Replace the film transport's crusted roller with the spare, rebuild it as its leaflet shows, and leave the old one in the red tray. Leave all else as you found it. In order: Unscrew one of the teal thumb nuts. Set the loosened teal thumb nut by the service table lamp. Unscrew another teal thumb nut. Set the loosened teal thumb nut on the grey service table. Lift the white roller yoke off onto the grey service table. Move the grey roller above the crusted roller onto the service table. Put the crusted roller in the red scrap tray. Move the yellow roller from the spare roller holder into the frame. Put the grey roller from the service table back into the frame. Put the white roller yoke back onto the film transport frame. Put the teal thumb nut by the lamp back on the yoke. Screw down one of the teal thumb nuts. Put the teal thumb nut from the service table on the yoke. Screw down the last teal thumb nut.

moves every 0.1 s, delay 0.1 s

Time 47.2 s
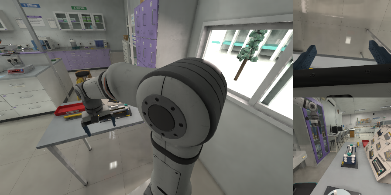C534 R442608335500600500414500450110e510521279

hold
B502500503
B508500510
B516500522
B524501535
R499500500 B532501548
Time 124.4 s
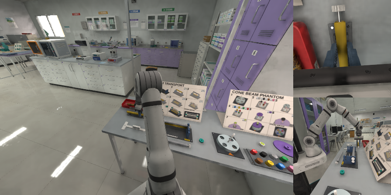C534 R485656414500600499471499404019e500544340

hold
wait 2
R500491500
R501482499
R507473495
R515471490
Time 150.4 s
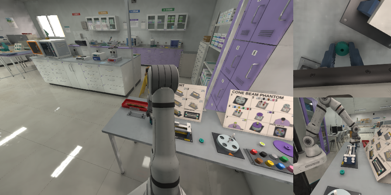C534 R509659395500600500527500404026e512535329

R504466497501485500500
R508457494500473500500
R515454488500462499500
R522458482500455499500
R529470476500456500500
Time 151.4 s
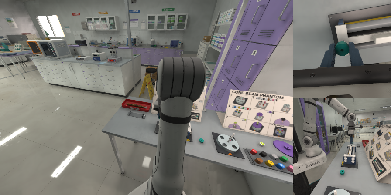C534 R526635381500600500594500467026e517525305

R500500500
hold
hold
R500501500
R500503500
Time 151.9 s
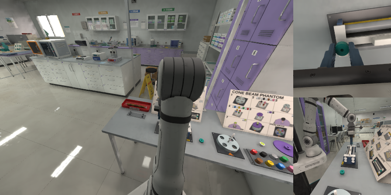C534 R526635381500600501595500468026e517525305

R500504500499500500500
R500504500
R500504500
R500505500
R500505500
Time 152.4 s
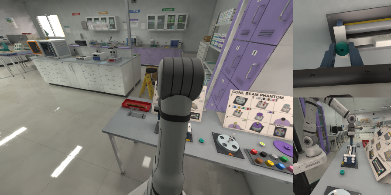C534 R526637381500600500595500468026e517525306

R500504500
R500504500
R500504500
hold
hold
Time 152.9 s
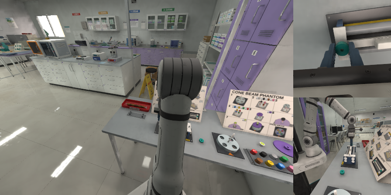C534 R526639381500600500595500468026e517526308

R500503500500524500500
R500503500500547500500
R500502500500556500500
R500502500500557500500
R500502500500557500500
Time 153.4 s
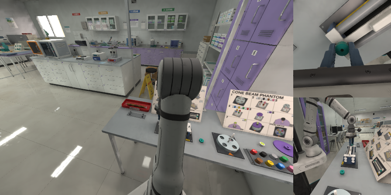C534 R526639381500600500556500417026e517525307

R500502500500557500500
R500502500500557500500
R500502501500557500500
R500502501500557500500
R500502501500557500500
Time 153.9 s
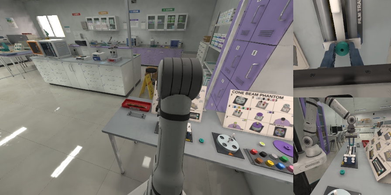C534 R526639381500600500457500410026e517525307

R500502501500557501500
R500502501500557501500
R500502501500558500500
R500502501500558500500
R500502501500557501500
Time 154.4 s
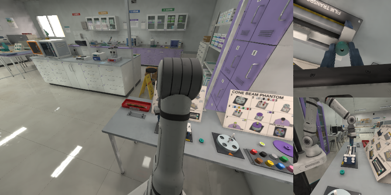C534 R526639381500600500400500503026e517525307

R500502501500557501500
R500501501500557500500
R501501501500557500500
R501501501501557501500
R501501501501557500500
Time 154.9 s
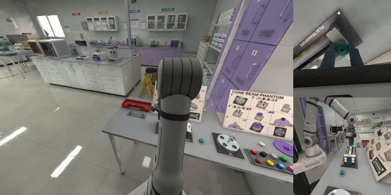C534 R526639381500600500443501582026e517525307

R501501501500557500500
R501501501500558500500
R501501501500558500500
R501501501500557500500
R501501500501557500500
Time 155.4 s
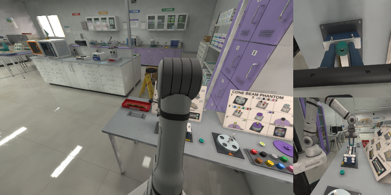C534 R526639381500600499543501591026e517526308

R501501500501557500500
R501501500500557500500
R501501500500553500510
R501501500500534500509
R500501500500514500500
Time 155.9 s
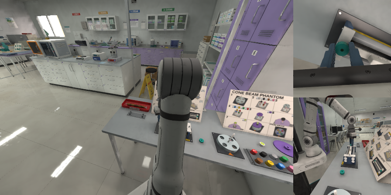C534 R526640381500600500599500512035e517526307

hold
R500499500
hold
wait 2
R500500500500477500500
R500500500500454500500
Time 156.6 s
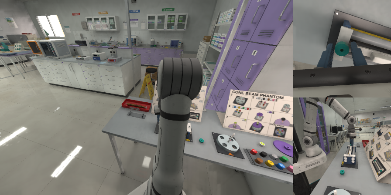C534 R526640381500600500600500509035e517526307

R500500500500445500500
R500500500500445500500
R500500500500445500500
R500500500500444500500
R500500500500444500500
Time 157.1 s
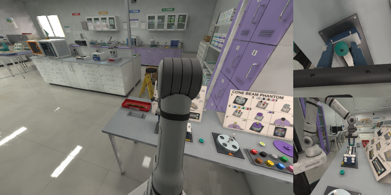C534 R526640381500600500542500591035e517526308

R500500500500445500500
R500500500500445500500
R500500500500445500500
R500500500500444500500
R500499500500444500500
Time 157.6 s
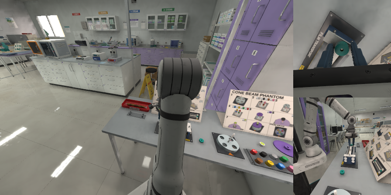C534 R526640381500600500453500588035e517526308

R500499500500445500500
R500500500500445500500
R500500500500445500500
R500500500501445499500
R500500500501444499500
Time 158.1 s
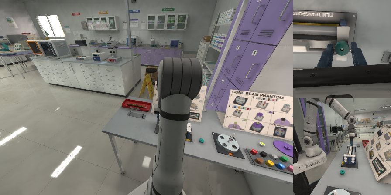C534 R526640381500600500400500496035e517526307

R500500499500444500500
R500500500499445500500
R500500500500445500500
R500500500500444500500
R500500500500444500500
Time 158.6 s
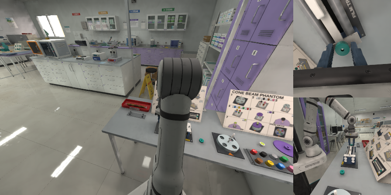C534 R526640381500600500452500412035e517526308

R500500500500445500500
R500500500501445500500
R500499500501445500500
R501499500500445499500
R500500500500444499500
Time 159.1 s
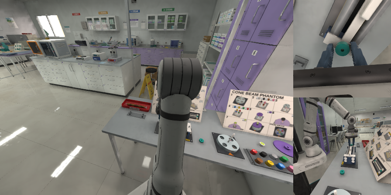C534 R526640381500600500550500413035e517526308

R500500500500447500487
R500500499500461500500
R500500499500481500500
R500500500500513500500
R500500500500541500500
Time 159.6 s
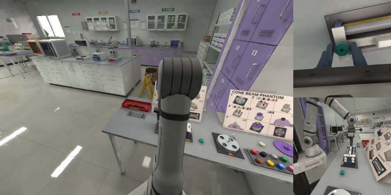C534 R526640381500600500592500461035e517526307

R500500500500554500500
R500500500500557500500
R500499500500557500500
R500499500500556500500
R500499500500556500495
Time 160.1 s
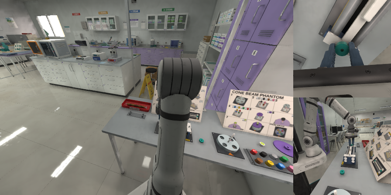C534 R526640381500600500517500402026e517526307

R500499500500557500500
R500499500500557500500
R500499500500556500500
R500499500501556500500
R500499500501557500500
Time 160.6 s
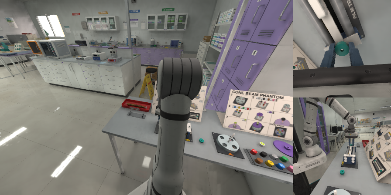C534 R526640381500600500424500435026e517526307

R500499500500557500500
R500499500500556500500
R500499500500556500500
R500499500500557500500
R500499500500557500500
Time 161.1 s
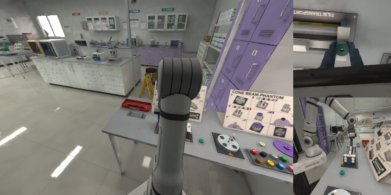C534 R526640381500600500403500523026e517526307

R500499500500557500500
R500499500500556500500
R500499500501556500500
R500499500501557500500
R500499500500557500500
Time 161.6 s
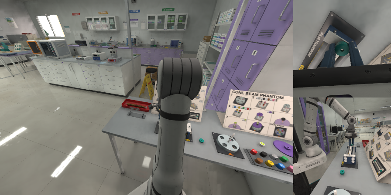C534 R526640381500600500471500596026e517526308

R500499500500557501500
R500499500501556500500
R500499500500556500500
R500499500500557500500
R500499500500557500500
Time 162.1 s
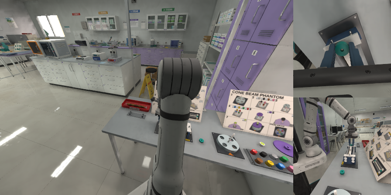C534 R526640381500600500576500565026e517526308

R500499500500553500510
R500499500500533500509
R500499500500512500500
hold
hold
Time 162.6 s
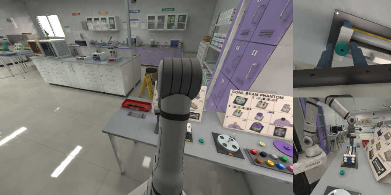C534 R526640381500600500600500510035e517526308

hold
R500500500500477500500
R500500500500455500500
R500500500500445500500
R500500500500445500500
R500500500500445500500
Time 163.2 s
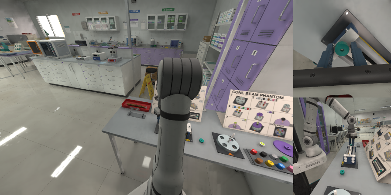C534 R526640381500600500574500567035e517526308

R500500500500444500500
R500500499500444500500
R500500499500445500500
R500500500500445500500
R500500500500445500500
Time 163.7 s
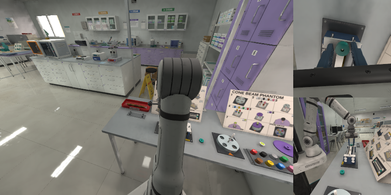C534 R526640381500600500482500598035e517526307

R500500500500445500500
R500499500500444500500
R500499500500444500500
R500500500500445500500
R500500500500445500500
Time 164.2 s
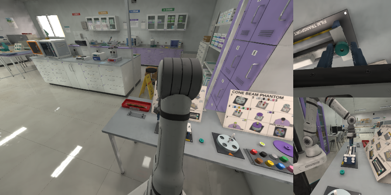C534 R526640381500600500411500545035e517526307

R500500500500444499500
R501500500500444499500
R500500500500445500500
R500500500500445500500
R500500500500445500500
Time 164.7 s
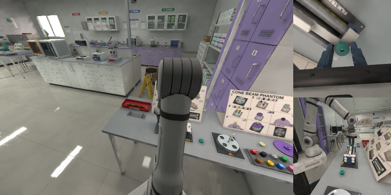C534 R526640381500600500421500439035e517526307

R500499500500445500500
R500499500500445500500
R500500500500444500500
R500500500500444500500
R500500500501445500500
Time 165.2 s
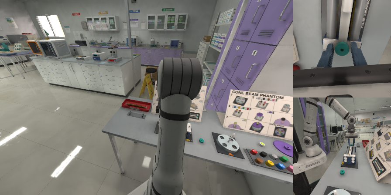C534 R526640381500600499512499401035e517526308

R500500500501445500500
R500500500500444499500
R500500500500447499487
R500500500500461500500
R500499500500481500500
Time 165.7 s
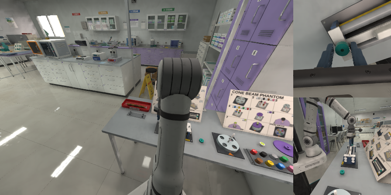C534 R526640381500600500586500448035e517526307

R500499500500513500500
R500500500500541500500
R500500500500555500494
R500500500500557500500
R500500500500557500500
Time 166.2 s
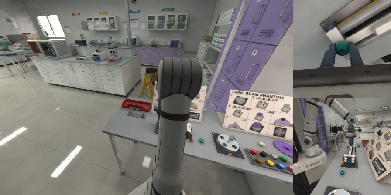C534 R526640381500600500564499423026e517526308

R500500500501557500500
R500500500501556500500
R500500500500556501500
R500499500500557501500
R500499500500557500500
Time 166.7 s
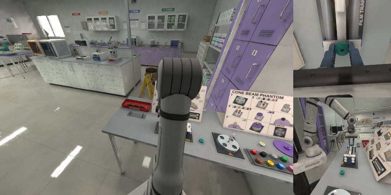C534 R526640381500600500466500406026e517526308

R500499500500556500500
R500499500500556500500
R500500500500557500500
R500500499500557500500
R500499499500556500500
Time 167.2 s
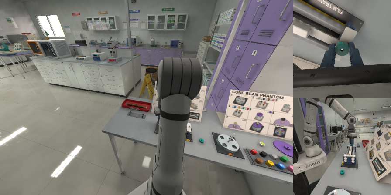C534 R526640381500600500400500493026e517526308

R500499499500556501500
R500499499500557501500
R500500500500557500500
R500500500500557500500
R500500500500556500500
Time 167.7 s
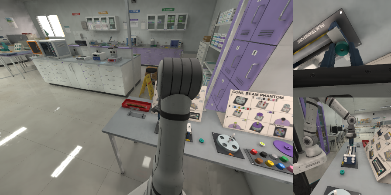C534 R526640381500600500435500576026e517526308

R500500500500556501500
R500500500500557501500
R500500500500557500500
R500500500500556500500
R500500500500556500500
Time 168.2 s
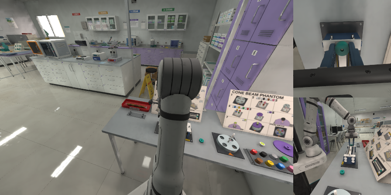C534 R526640381500600500543500590026e517526308

R500500500500557500500
R500500500500557500500
R500500500500553500510
R500499500500533500509
R500499500500512500500
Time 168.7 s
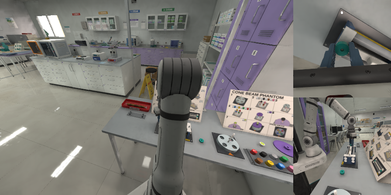C534 R526640381500600500599500514026e517526308

hold
R500500500
hold
hold
R500500500500480500500
R500500500500459500500
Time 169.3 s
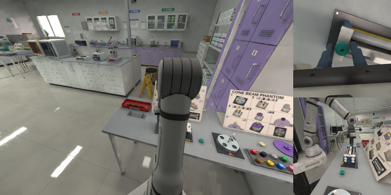C534 R526640381500600500598500521035e517526308

R500500500500451500500
R500500500500451500500
R500500500500451500500
R500500500500450500500
R500500500500450500500
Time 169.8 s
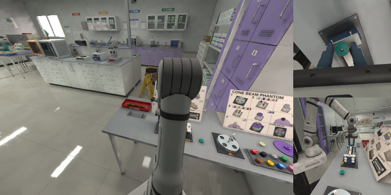C534 R526640381500600500543500590035e517526308

R500499500500450500500
R500499500500451500500
R500500500500451500500
R500500500500450500500
R500500500500450500500
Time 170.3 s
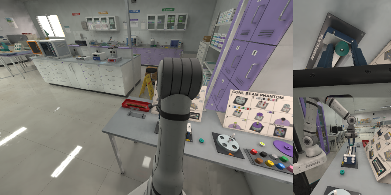C534 R526640381500600500463500593035e517526308

R500500500500451500500
R500500500500451499500
R500500500500450499500
R500500499500452500487
R500500500500465500500
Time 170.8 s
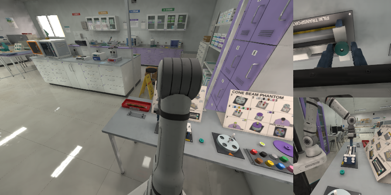C534 R526640381500600500404500527035e517526308

R500499500500483500500
R500499500500512500500
R500499500500538500500
R500499500500550500494
R500499500500553500500
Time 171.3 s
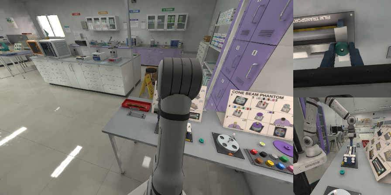C534 R526640381500600500412500548027e517526307

R500499500500553500500
R500499500500553501500
R500499500500553501500
R500499500500553500500
R500499500500553500500
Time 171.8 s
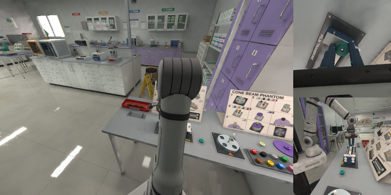C534 R526640381500600500490500600027e517526308

R500499500500553500500
R500499500500553500500
R500499500500549500500
R500499500500531500500
R500499500500512500500
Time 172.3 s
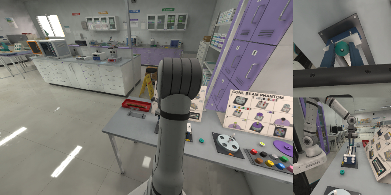C534 R526640381500600500568500573027e517526308

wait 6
R500498500
hold
hold
R500498500500507500500
R500498500500514500500
R500498500500517500500
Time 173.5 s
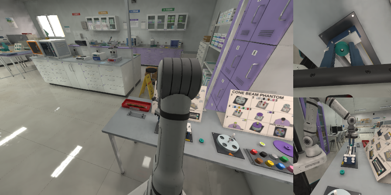C534 R526640381500600500574500567027e517526308

R500500500500498500500
hold
hold
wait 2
R500500500500499500510
R500499500501499500517
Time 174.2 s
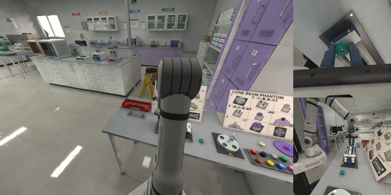C534 R526640381500600499575500566026e517526308

R500491500
R501483499
R508479496500497500500
R517481492499492500500
R531485487500484500500
